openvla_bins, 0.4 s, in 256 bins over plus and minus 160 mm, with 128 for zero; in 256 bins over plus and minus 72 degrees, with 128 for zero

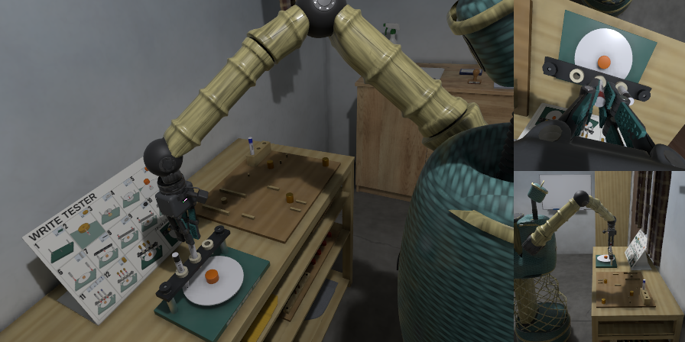R -179 164 931, 14 84 52, -51 51 -69, 12. Base. Camera 794, -13 -84 -53

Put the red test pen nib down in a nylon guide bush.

131 145 139 128 128 128 0 128 128 128
